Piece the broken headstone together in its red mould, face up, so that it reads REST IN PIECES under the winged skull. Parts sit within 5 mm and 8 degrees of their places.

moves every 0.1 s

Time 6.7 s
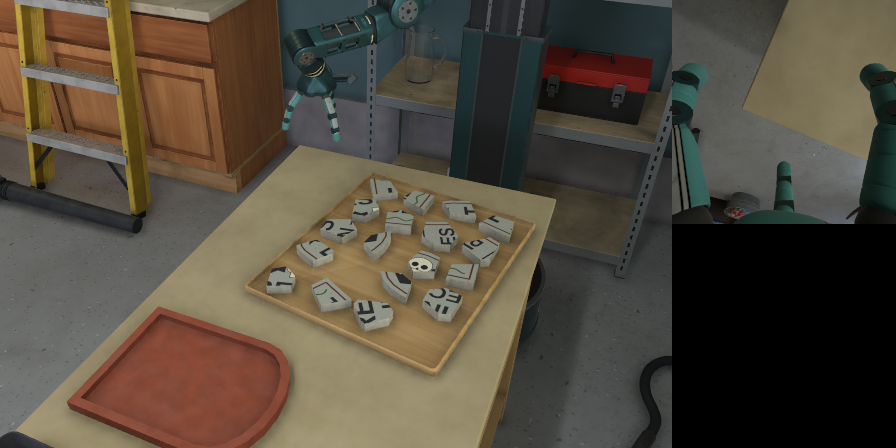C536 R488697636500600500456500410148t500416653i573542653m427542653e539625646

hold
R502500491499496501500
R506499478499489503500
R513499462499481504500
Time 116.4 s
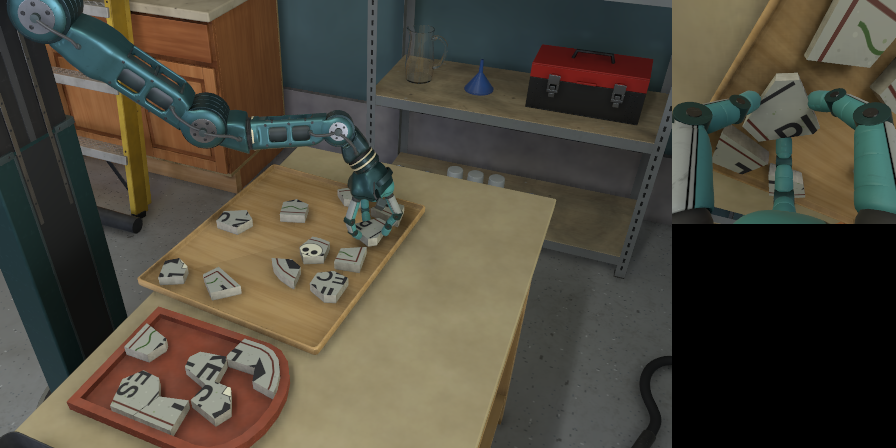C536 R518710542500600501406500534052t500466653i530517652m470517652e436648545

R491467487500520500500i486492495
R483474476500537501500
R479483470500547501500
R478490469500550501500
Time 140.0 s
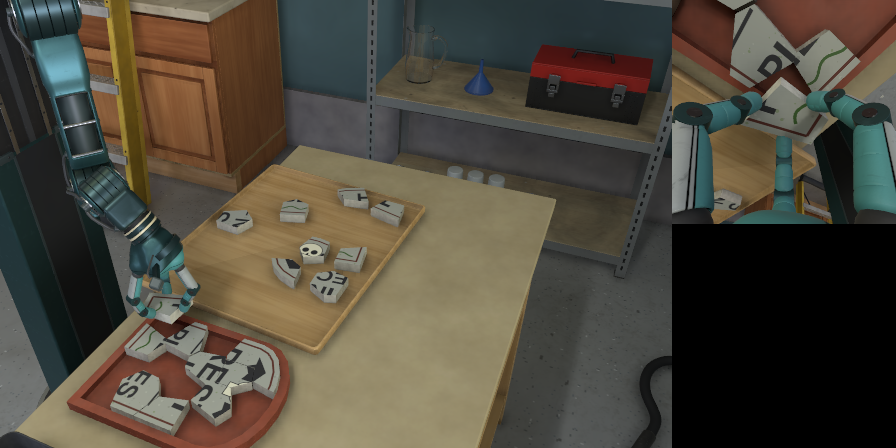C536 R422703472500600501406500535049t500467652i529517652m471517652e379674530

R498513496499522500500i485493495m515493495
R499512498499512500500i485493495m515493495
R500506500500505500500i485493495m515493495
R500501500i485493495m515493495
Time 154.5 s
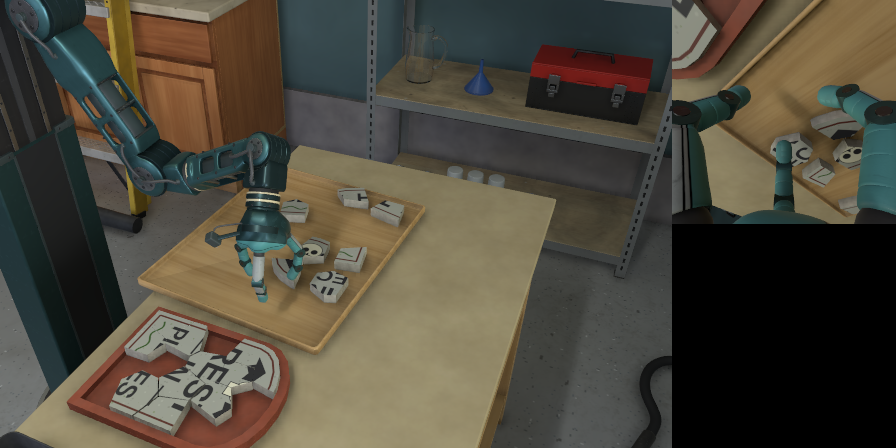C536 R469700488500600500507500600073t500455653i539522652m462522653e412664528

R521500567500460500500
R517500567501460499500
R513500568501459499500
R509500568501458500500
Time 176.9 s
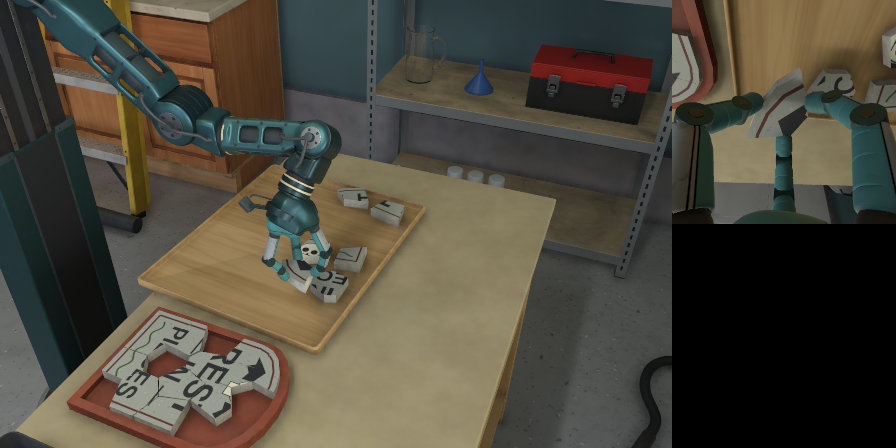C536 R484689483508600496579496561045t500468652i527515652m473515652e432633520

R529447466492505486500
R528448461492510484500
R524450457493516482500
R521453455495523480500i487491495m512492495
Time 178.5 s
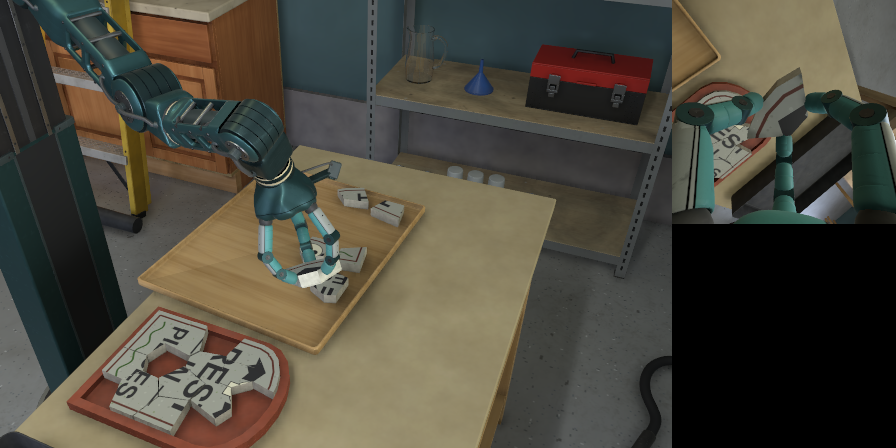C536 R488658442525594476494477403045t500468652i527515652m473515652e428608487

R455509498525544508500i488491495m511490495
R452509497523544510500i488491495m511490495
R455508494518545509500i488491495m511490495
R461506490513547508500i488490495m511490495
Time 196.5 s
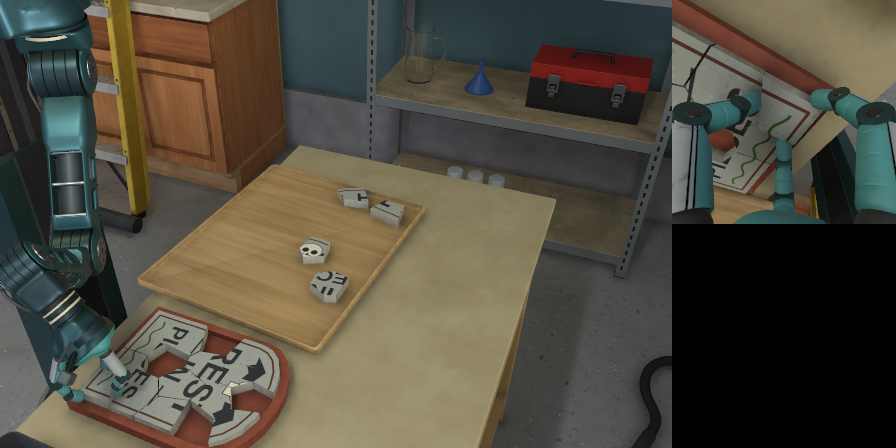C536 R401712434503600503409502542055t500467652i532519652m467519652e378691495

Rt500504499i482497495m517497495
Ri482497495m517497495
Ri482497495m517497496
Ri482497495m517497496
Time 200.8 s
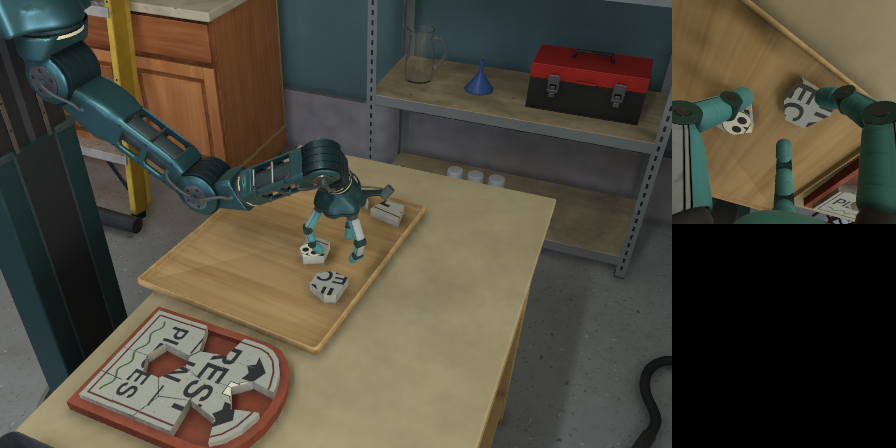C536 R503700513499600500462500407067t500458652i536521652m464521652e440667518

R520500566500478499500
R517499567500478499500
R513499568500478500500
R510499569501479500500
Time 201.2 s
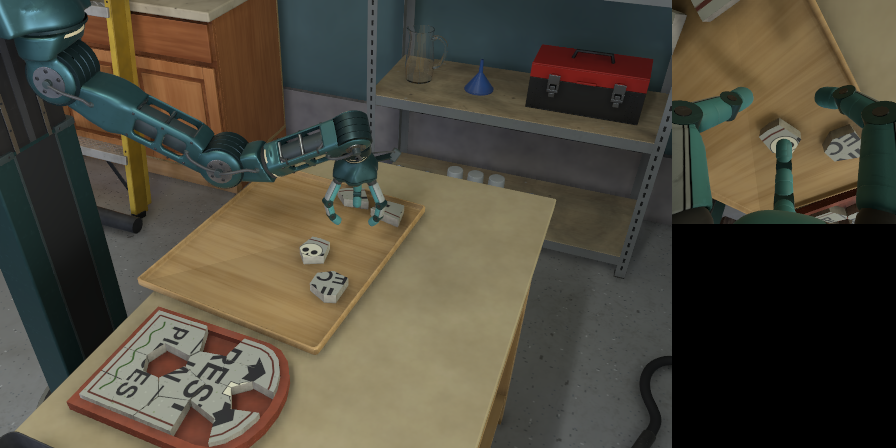C536 R511700541500600500494500400067t500458652i536521652m464521652e447661532

R507500569501479500500
R503502567501480500500
R499506560500482499500
R497511552500485499500
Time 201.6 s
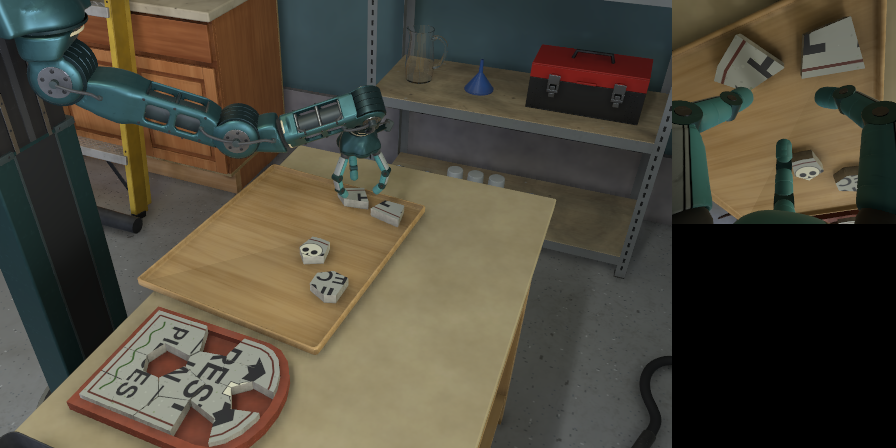C536 R512701569500600500523500403067t500458652i536521652m464521652e451654548

R497514537500489500500
R498515523501493500500
R499511510501496500500
hold
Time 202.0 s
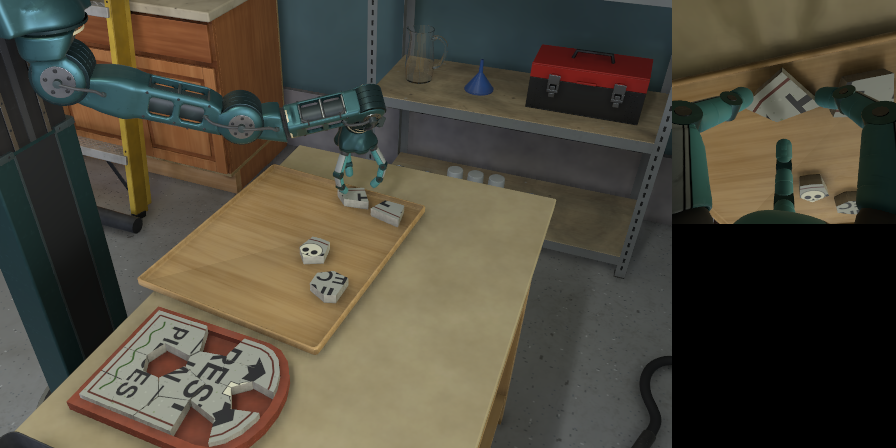C536 R511707580500600500534500406067t500458652i536521652m464521652e452651554

hold
hold
hold
R500507500
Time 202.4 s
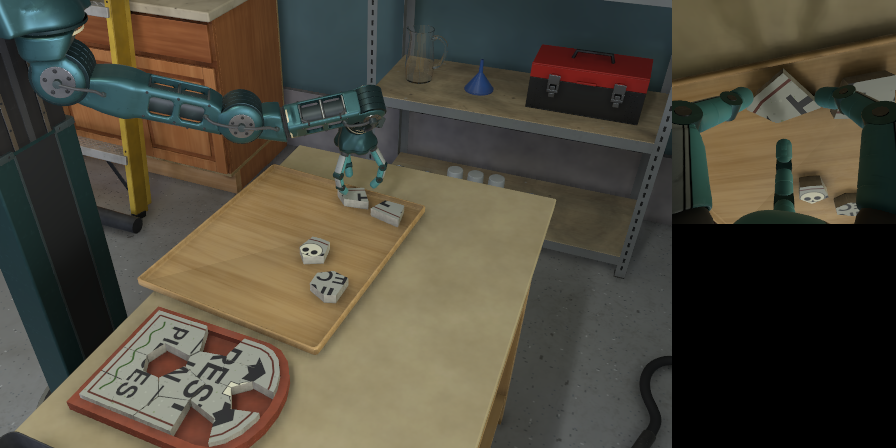C536 R511707580500600500535500406067t500458652i536521652m464521652e452651554

R500514500
R500516499
R500513499
R500510500
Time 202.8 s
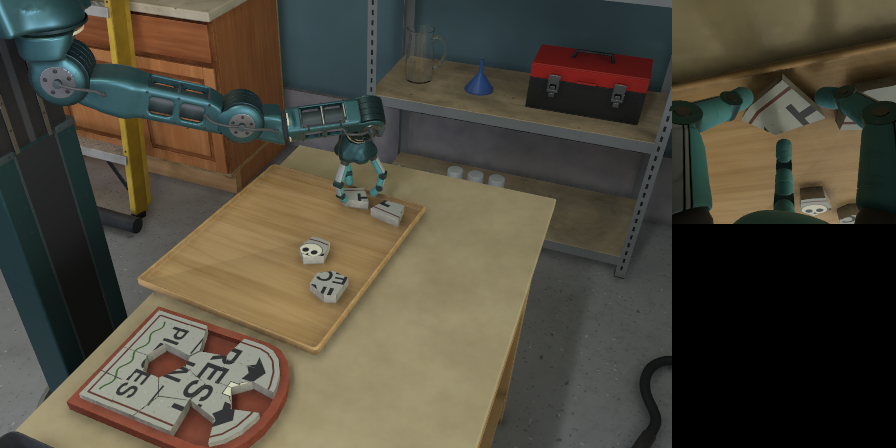C536 R511713580500600500535500406067t500458652i536521652m464521652e452650554

R500508500
hold
R500501500
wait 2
Rt500505500i496498500m504498500
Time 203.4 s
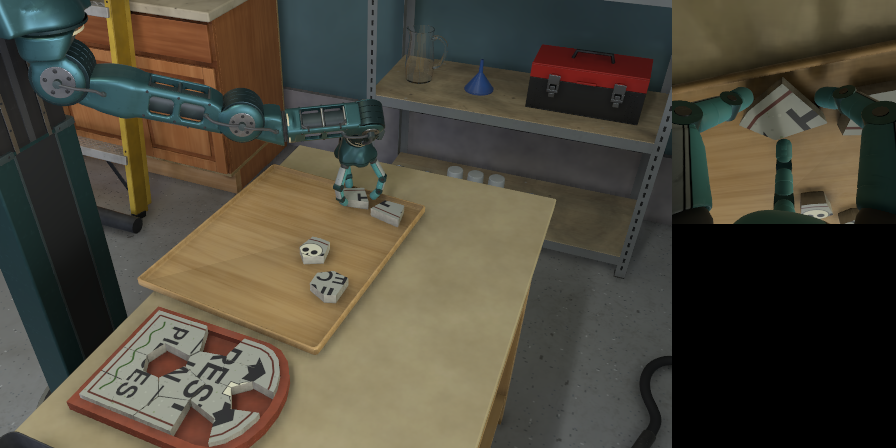C536 R511715580500600500535500406067t500458652i536521652m464521652e452650554

R500500500
Rt500505500i496498500m504498500
Rt500505500i496498500m504498500
R500500500t500505500i496498500m504498500
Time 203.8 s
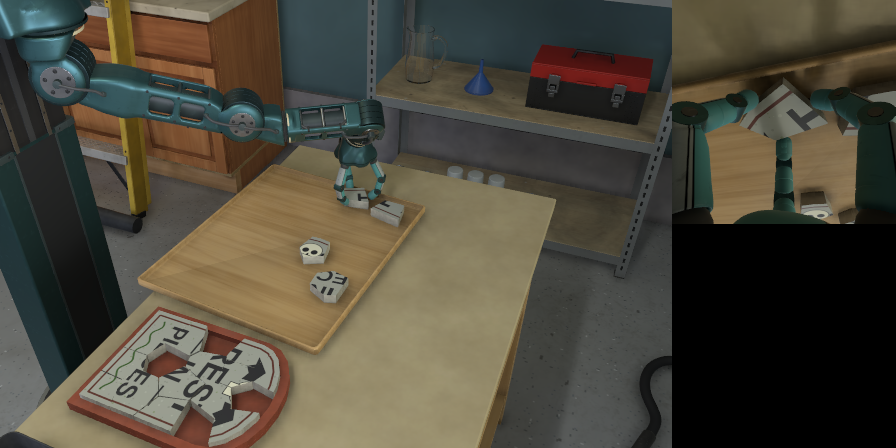C536 R511715580500600500535500406057t500464652i532519652m468519652e452650554

Rt500499500i496498500m500500501
Ri496498500m499500500
hold
Rt500503500m504498499
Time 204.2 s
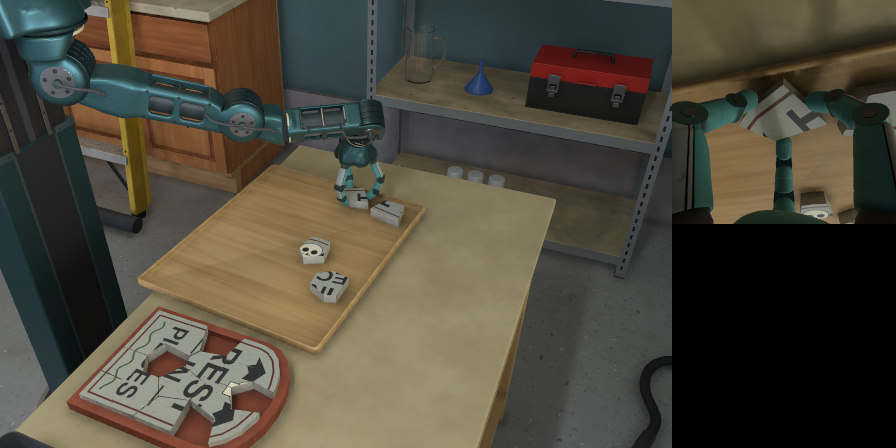C536 R511715580500600500535500406055t500463652i528516652m467519653e452650554

R500500500t500508498i493496498m510494497
Rt500512497i489493496m515491495
Rt500512497i487493495m515491495
R500490500t500511497
R500474498
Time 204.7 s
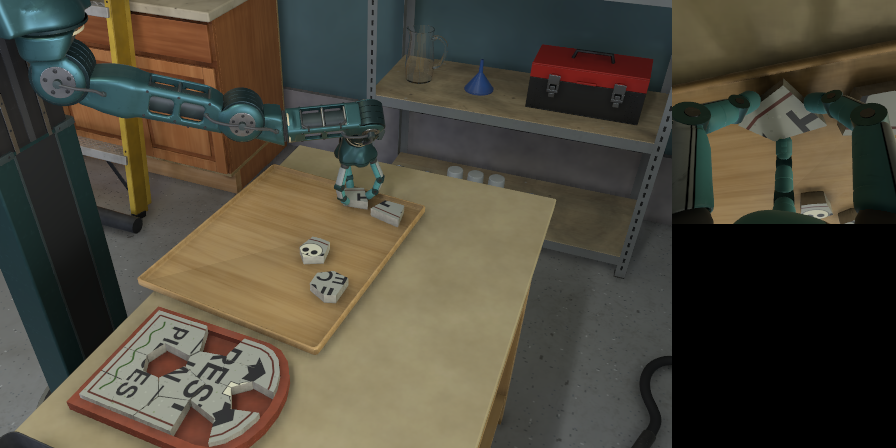C536 R511714580500600500535500406051t500465652i527515652m469518652e452650554

R501465485500494500500
R503467462499484500500
R512475445499479495500
R523482439499481488500
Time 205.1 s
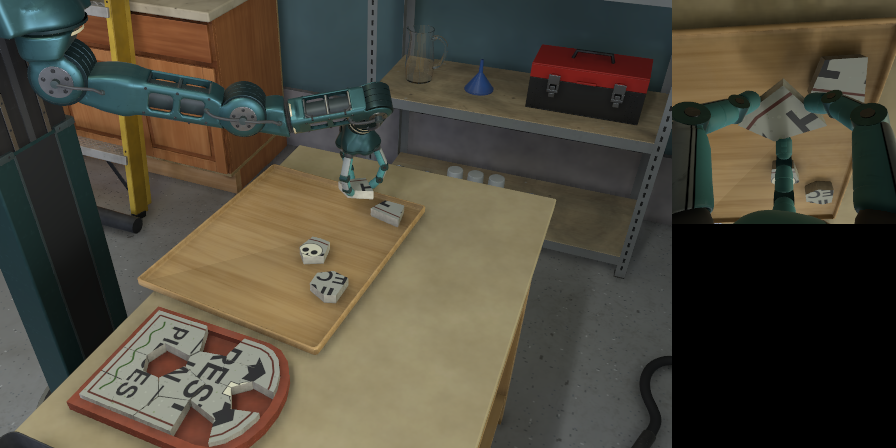C536 R514701567503600500551498414051t500465652i527515652m469518652e455643548

R529489438497483483500
R529491437494482481500
R524492436491479482500
R520492434488476484500
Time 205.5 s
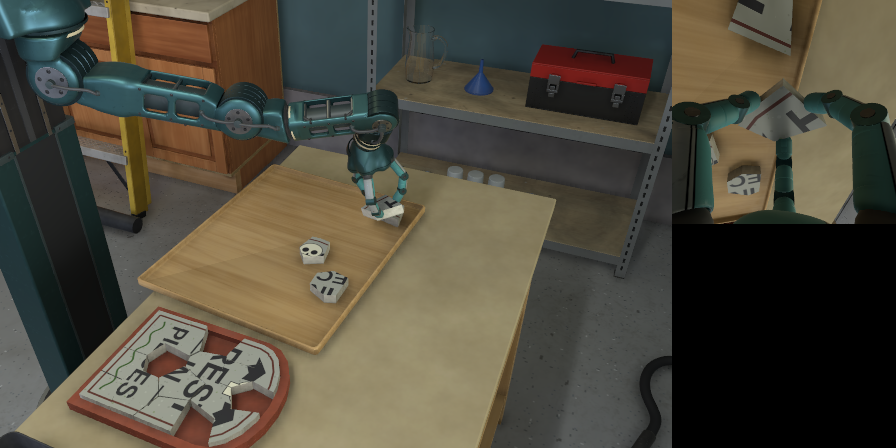C536 R526697540528596497569477432051t500465652i527515652m469518652e456639535

R513494432485473488500
R505496430482470491500
R496497431481468497500
R487499432481467502500
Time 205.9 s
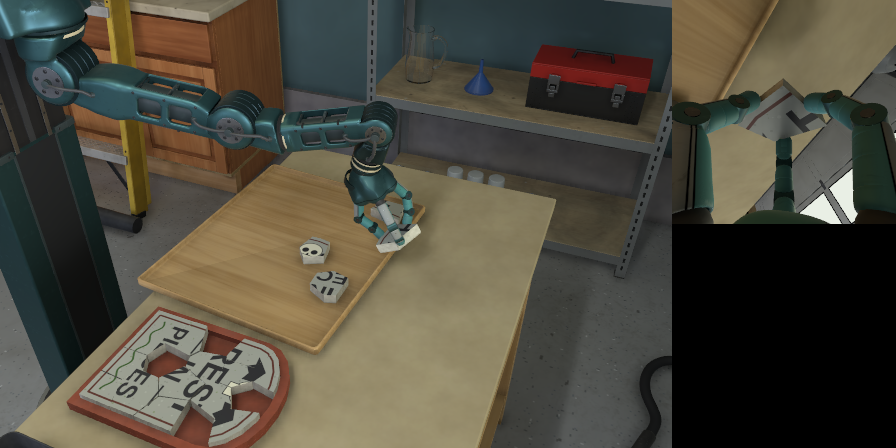C536 R529695511543590491586456473051t500465652i527515652m469518652e455638525

R478501434482467508500
R469504438485469513500
R462504442489472516500
R457506446493475518500
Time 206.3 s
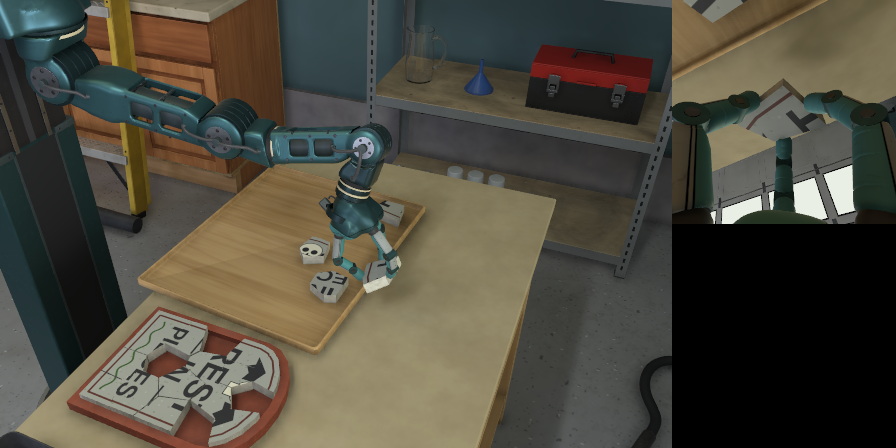C536 R517695484533594490593470522051t500465652i527515652m469518652e452638516

R452508450496478519500
R448508454500480520500
R446507456502481518500
R447505455502480513500
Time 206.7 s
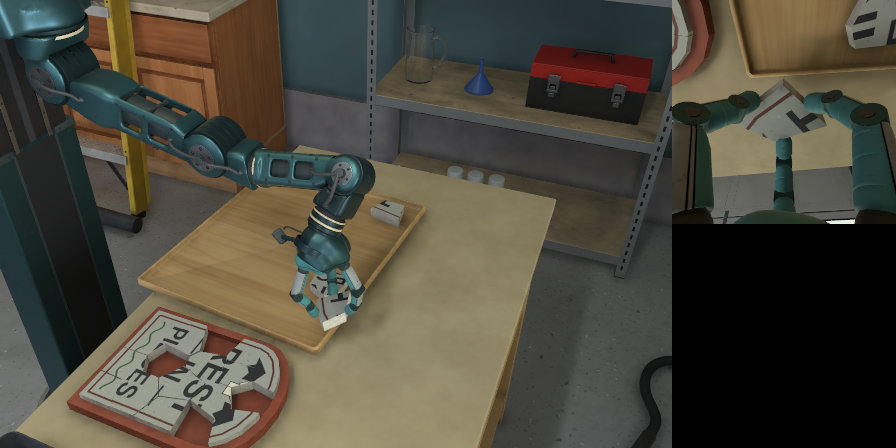C536 R495699464509600496586495550051t500465652i527515652m469518652e446643505

R448504454502478508500
R448503452502475506500
R449502451501473504500
R450501450501472502500
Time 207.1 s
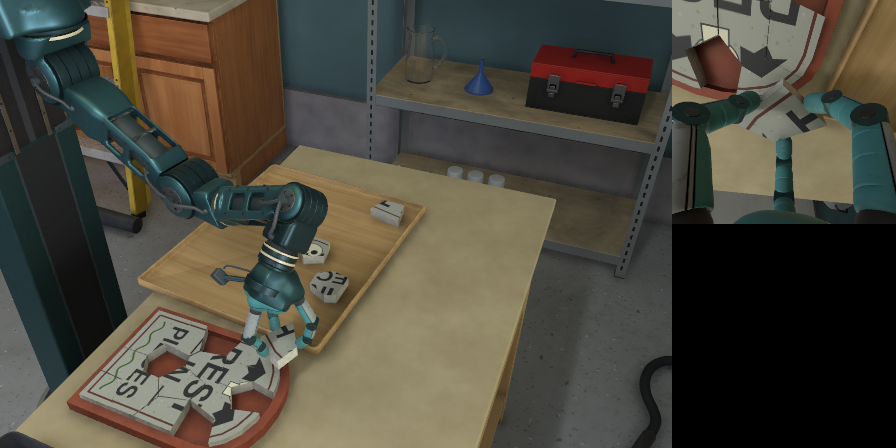C536 R473700444501600500564500576051t500465652i527515652m469518652e433659496

R451500451500471500500
R450500452499470500500
R452503458499472500500
R457506465500476500500
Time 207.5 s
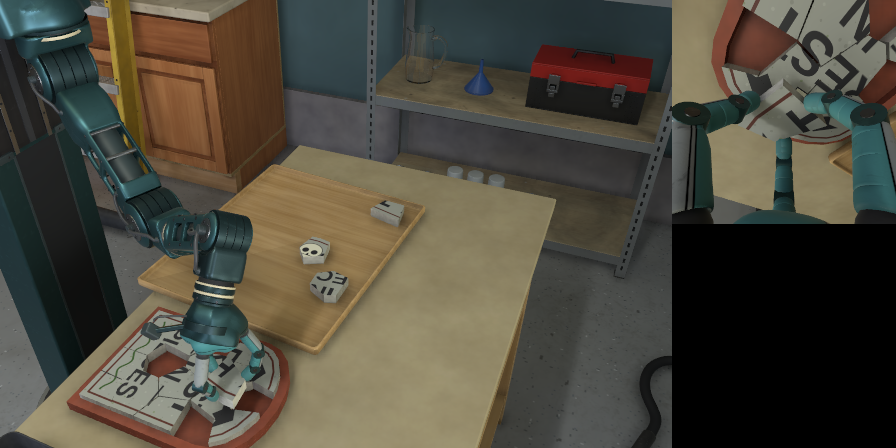C536 R452701424500600500528500596051t500465652i527515652m469518652e418668488

R467511474500482500500
R478516484499488500500
R489516493499494500500
R496508498
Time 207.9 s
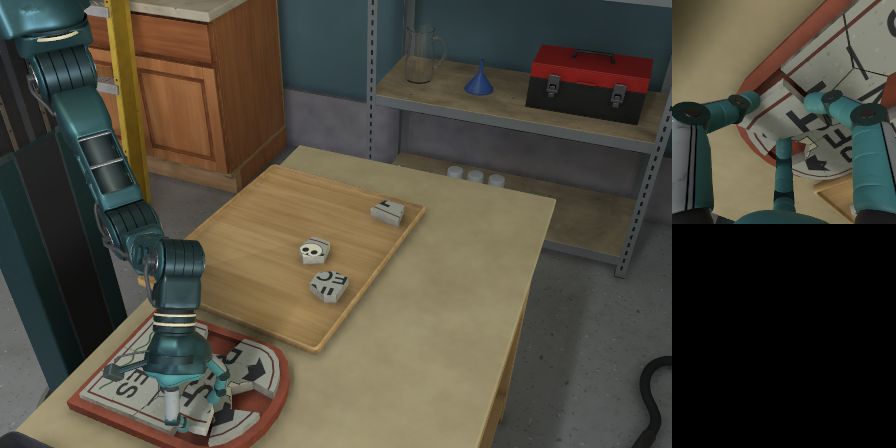C536 R442706416501600500509500600051t500465652i527515652m469518652e410672486

hold
R500500500
hold
R500501500500499500500
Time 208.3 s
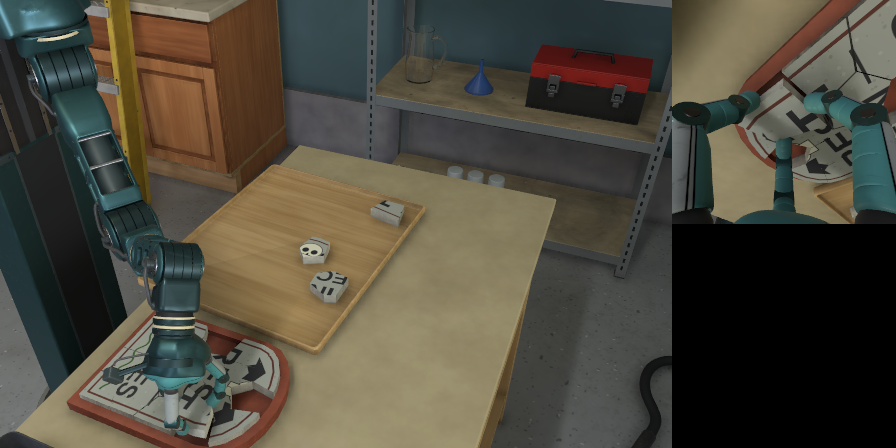C536 R442707416501600500509500600051t500465652i527515652m469518652e410672486

R499502499499497500500
R499504499
R499505500499499500500
R500506500
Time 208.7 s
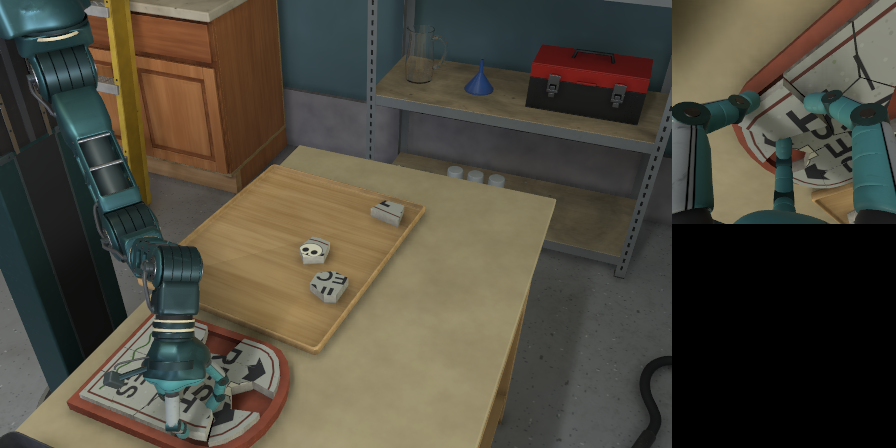C536 R441709416501600499506501600051t500465652i527515652m469518652e409673486

R500507500
R500507500501500500500
R499505499504500498500
R499503499504500498500i489494496m515492495
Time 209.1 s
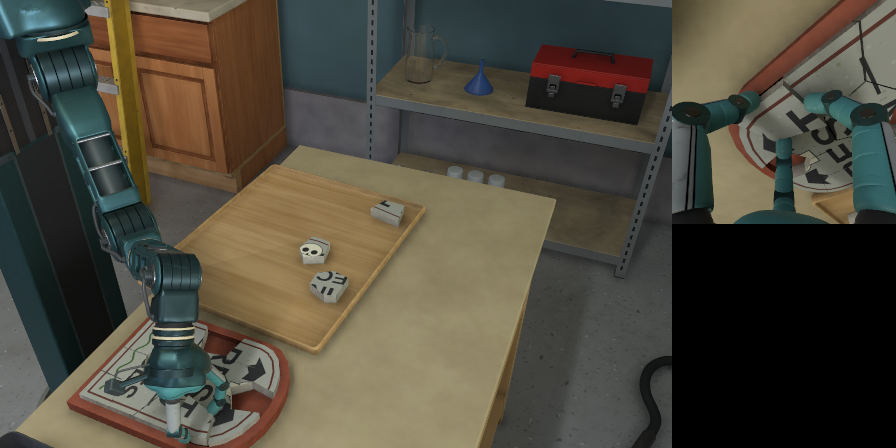C536 R441712415502600502506498600051t500465652i527515652m469518652e408673486

R499502499503500499500
R500502500
hold
hold
Rt500506498i494497498m508496498
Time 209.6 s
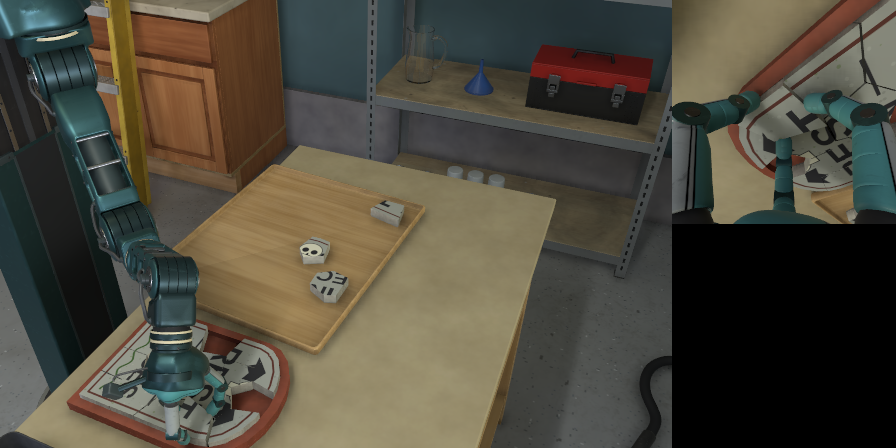C536 R441712415502600503506496600050t500465652i526515651m469518652e408672485

Rt500501500i500500501m501500500
Rt500499500i501500500m499500500
Rt500499500i502501500m499501500
Rt500498500i502501500m499501500
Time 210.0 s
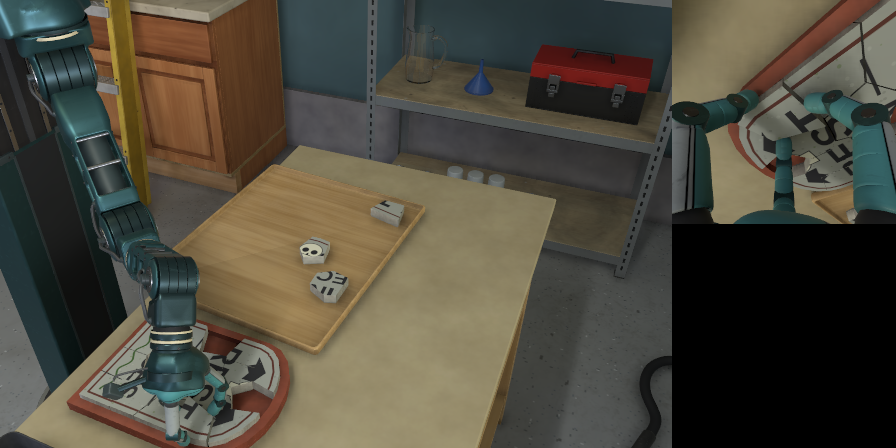C536 R441712415502600503506496600054t500463653i527516651m468519653e408672485

Rt500498500i503502501m498501500
Rt500496500i509505501m495503500
Ri511506501m495503500
Ri512507501
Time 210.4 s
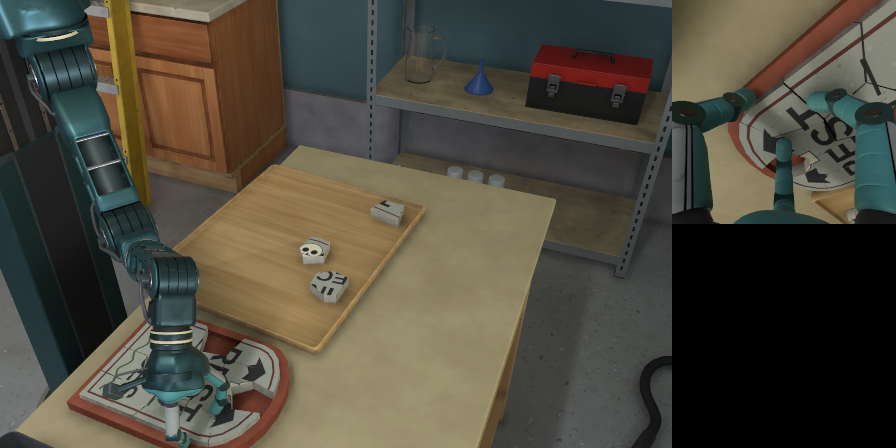C536 R441712415502600503506496600062t500460653i531518651m464521652e408672485

Ri510506501m501500500
Ri508505502
hold
hold
hold
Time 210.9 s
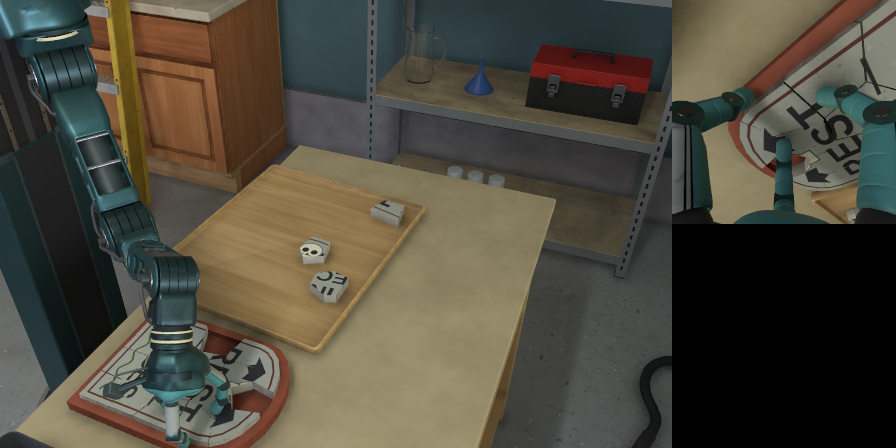C536 R441712415502600503506496600067t500459653i537522652m464521652e408672485

R503488505500499500500t500497500i507504501m497502500
R508475512500497500500t500496500
R519470526499493500500i501501500
R528476541499490501500i497498499
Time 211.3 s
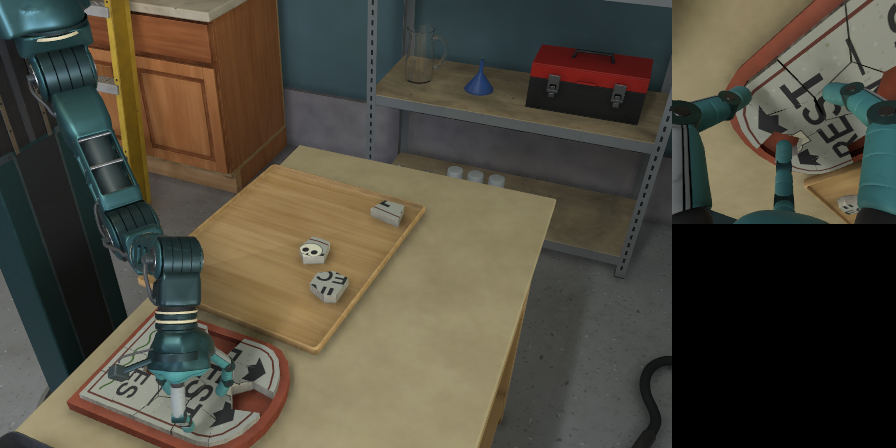C536 R445704420502600503501497600075t500456653i543525653m462522652e411672487

R534486553498488501500i496497499
R535494557498487501500
R533499560499487501500i498499500
R531500560500486501500
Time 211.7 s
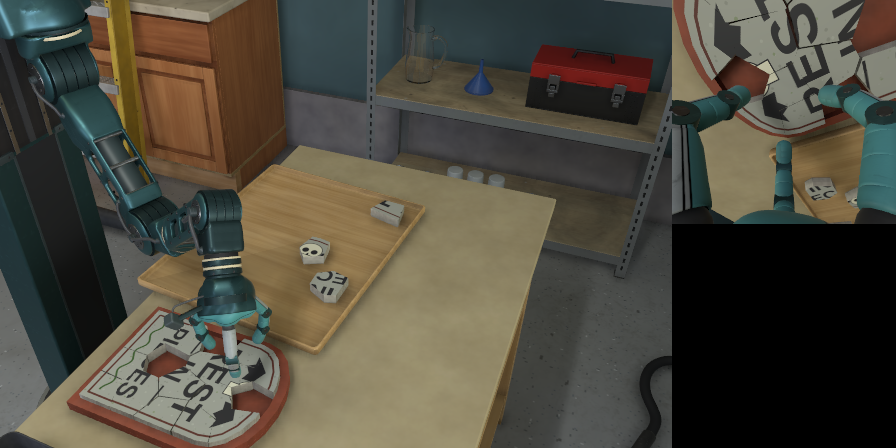C536 R459700444500600500483500599073t500455653i539523652m462522652e417679499

R529501561500485500500
R528500561500485500500
R527500561501485500500
R525500562501485500500
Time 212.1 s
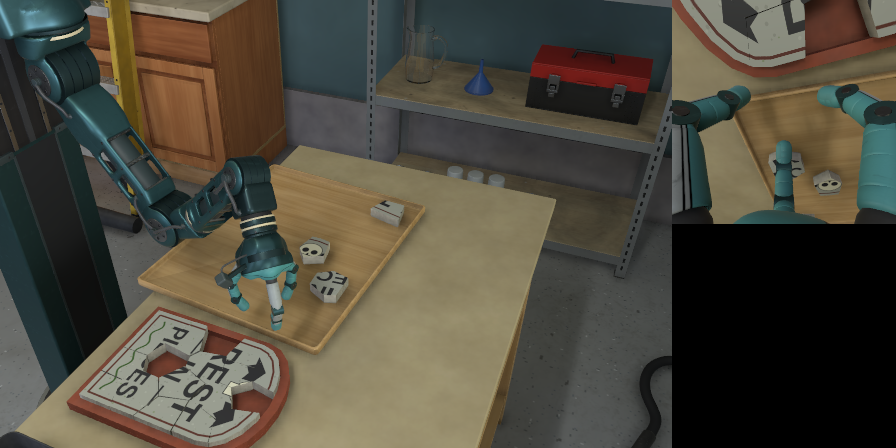C536 R471700469500600499462501593072t500455653i539522652m462522652e421684513

R523501563501484500500
R522500564501484500500
R520500564501483500500
R518500564500483500500
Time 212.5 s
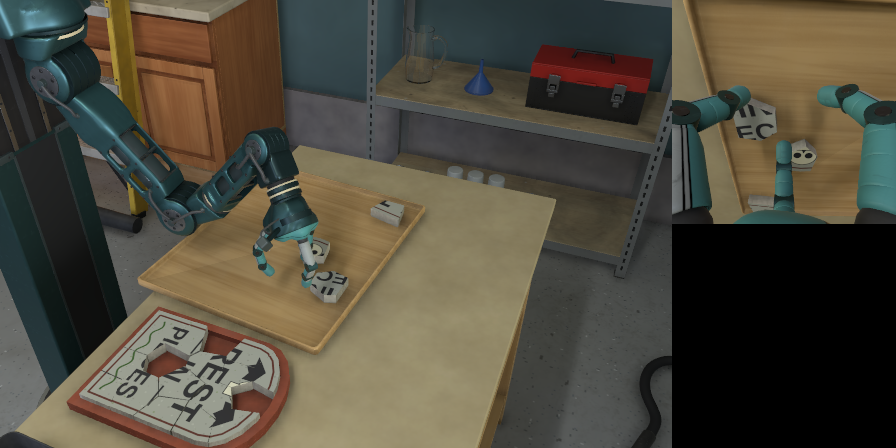C536 R480700496500600500442500581072t500455653i539522652m462522652e424687526

R516501563500484500500
R514503561501485500500
R511507554501486500500
R508512544501488500500
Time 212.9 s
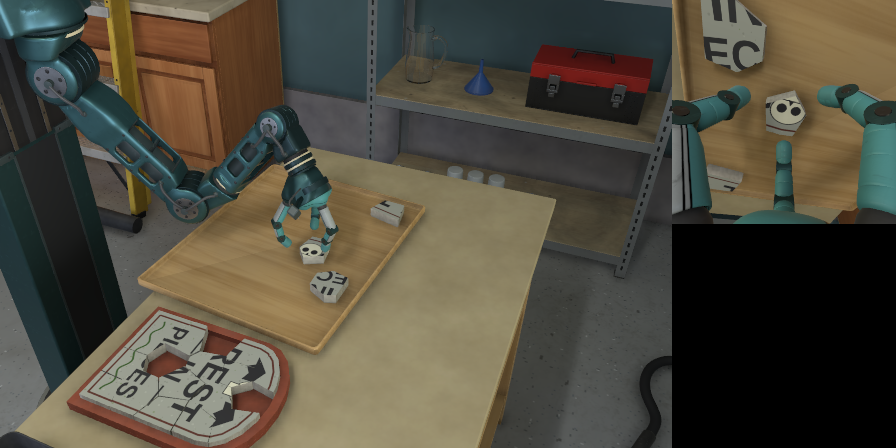C536 R486702521500600499425500566072t500455653i539522652m462522652e424688538

R505516529501492500500
R502515515501496500500
R501510506
hold
